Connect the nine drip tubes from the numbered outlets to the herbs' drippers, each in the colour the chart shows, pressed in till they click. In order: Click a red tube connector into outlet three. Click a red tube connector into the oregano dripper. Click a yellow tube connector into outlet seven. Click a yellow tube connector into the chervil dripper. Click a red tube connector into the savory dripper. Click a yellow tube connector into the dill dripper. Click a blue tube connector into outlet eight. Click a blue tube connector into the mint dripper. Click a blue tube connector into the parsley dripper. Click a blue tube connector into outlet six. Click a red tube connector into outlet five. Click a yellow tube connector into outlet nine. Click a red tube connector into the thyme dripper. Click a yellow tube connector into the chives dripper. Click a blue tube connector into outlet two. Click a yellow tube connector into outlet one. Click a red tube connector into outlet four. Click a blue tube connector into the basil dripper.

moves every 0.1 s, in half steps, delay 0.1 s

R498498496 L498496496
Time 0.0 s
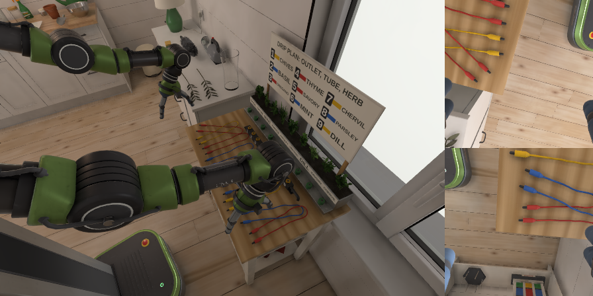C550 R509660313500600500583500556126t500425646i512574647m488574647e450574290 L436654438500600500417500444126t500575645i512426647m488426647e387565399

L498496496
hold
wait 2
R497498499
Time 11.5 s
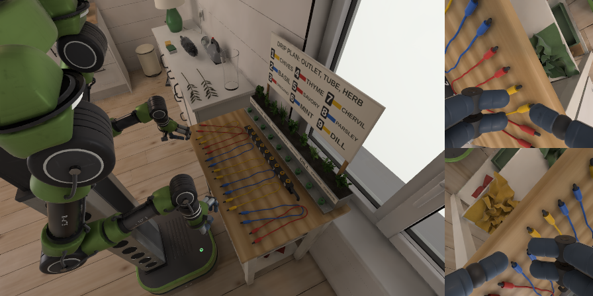C550 R478692329533587537520455587018t500482629i512517631m488517631e386646285 L441692427556582506418555519018t500518630i512483631m488483631e342647396

L538502507477426483500
L538502507475426484500
L541502505473426487500
L542504503471426488500
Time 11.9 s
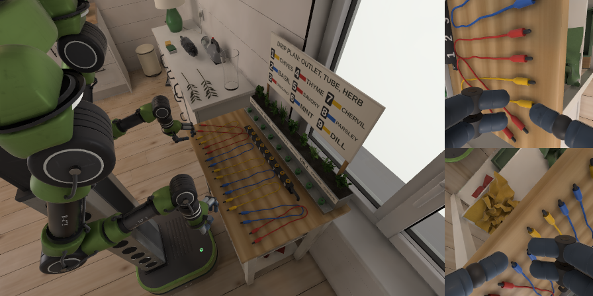C550 R478692329533587537520455587018t500482629i512517631m488517631e386646285 L447692429559578521426562476018t500518630i512483631m488483631e346649396

L544504497468426492500
L545504490468428494500
L545504483465428498500
L543504479462430502500
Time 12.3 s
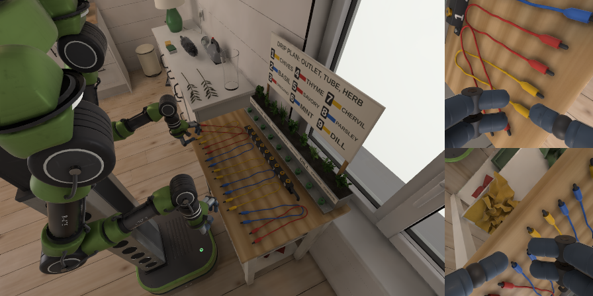C550 R478692329533587537520455587018t500482629i512517631m488517631e386646285 L455693429549581531452556433018t500518630i512483631m488483631e355654399

L541504474460430505500
L537504471460432510500
L535504468460434514500
R503502496 L532504467458434520500
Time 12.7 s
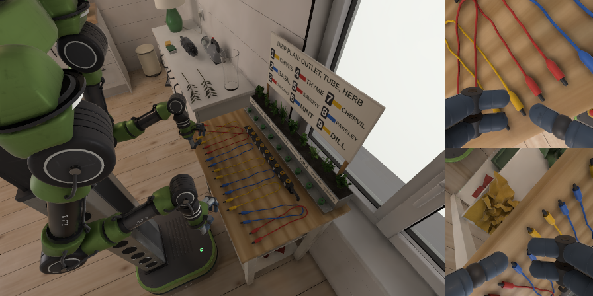C550 R478692329533587537520455587018t500482629i512517631m488517631e386646285 L461693425533590528483535408018t500518630i512483631m488483631e366658403

L532506470458436522500
L530508471458438527500
L527512474460442530500
L523516479463448533500
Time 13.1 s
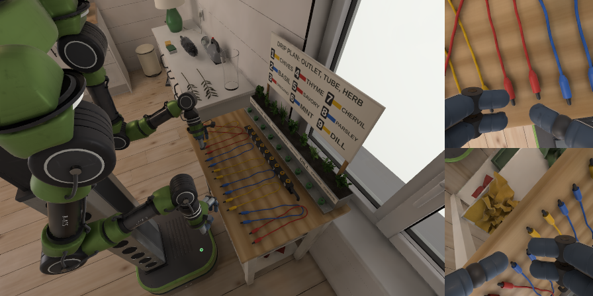C550 R478692329533587537520455587018t500482629i512517631m488517631e387646285 L465695420510599513515511402018t500518630i512483631m488483631e378661405

L516522487470458529500
L510528493478468523500
L504522495487482514500
hold
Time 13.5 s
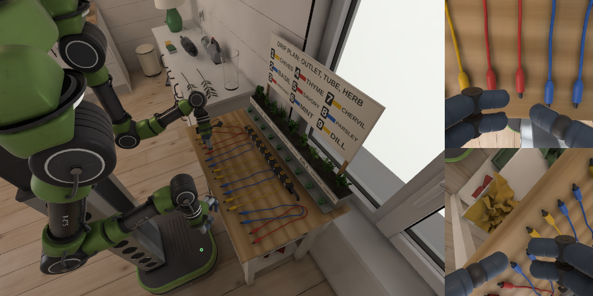C550 R478692329533587537520455587018t500482629i512517631m488517631e387646285 L467698418494600499535501406018t500518630i512483631m488483631e385661407

hold
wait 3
L501504497
L503504496
hold
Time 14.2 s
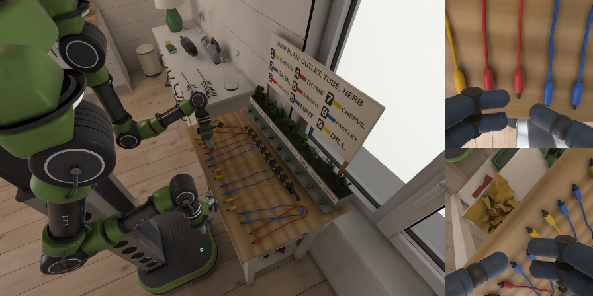C550 R478692329533587537520455587018t500482629i512517631m488517631e387646285 L467699418494600498535500407018t500518630i512483631m488483631e386661407

hold
L501502497
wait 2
L503518501500492500500
L506534503500486500500
L507546505500484500500
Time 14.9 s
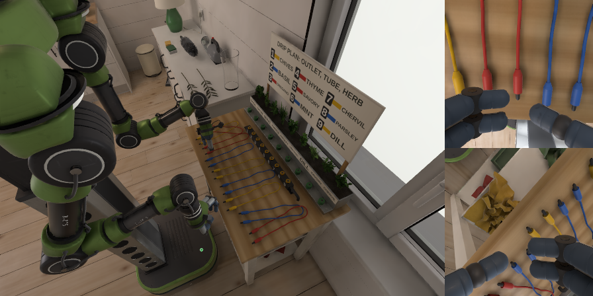C550 R478692329533587537520455587018t500482629i512517631m488517631e387646285 L467699418494600498536500407018t500518630i512483631m488483631e386661407

L506546503500486500500
L503542501
L502536499
L501528497
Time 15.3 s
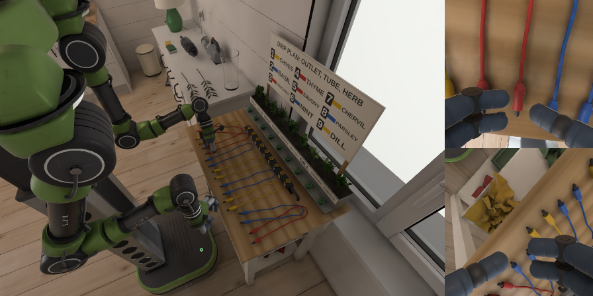C550 R478692329533587537520455587018t500482629i512517631m488517631e387646285 L468708419493600497544500410018t500518630i512483631m488483631e384661406

L501524497
L502518495
L504512491
L505508488
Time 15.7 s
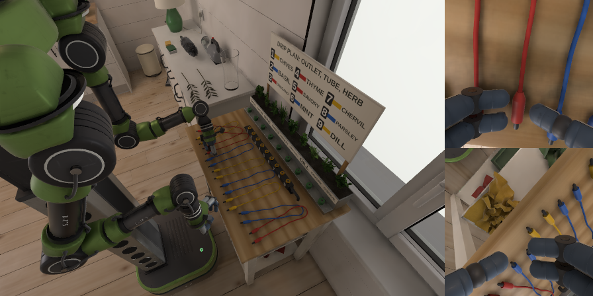C550 R478692329533587537520455587018t500482629i512517631m488517631e387646285 L469711418494600497544500410018t500518630i512483631m488483631e384661406

L505506488
L505510488
L505514488
L504512491
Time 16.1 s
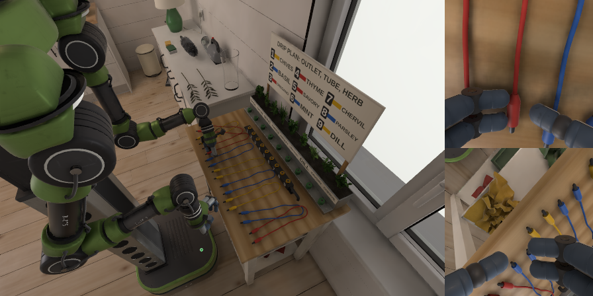C550 R478692329533587537520455587018t500482629i512517631m488517631e387646285 L469712417494600497544500410018t500518630i512483631m488483631e384661407

hold
hold
Lt500497501i500504500m500504500
Lt500496501i500505500m500505500
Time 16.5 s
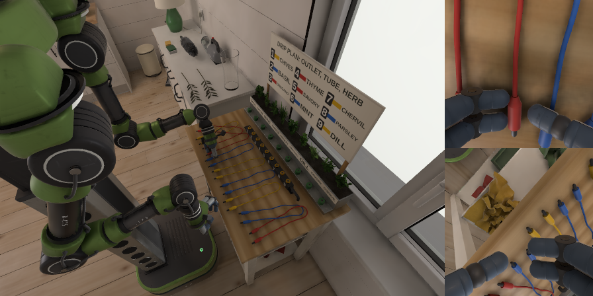C550 R478692329533587537520455587018t500482629i512517631m488517631e387646285 L470713416494600497544500410016t500516628i512483630m488483631e384661407

L501506497m500505500
Lt500496501i500505500m500505500
Lt500501501i500505500m500502500
Lt500498498i500502498m500503498
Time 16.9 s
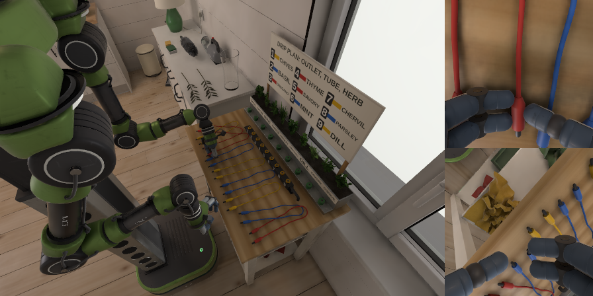C550 R478692329533587537520455587018t500482629i512517631m488517631e387646285 L470713416494600497544500410008t500513629i512488631m488488631e384661407

Lt500491494i500506496m500508495
Lt500484489i500511493m500512492
Lt500484489i500512493m500512492
Lm500513492
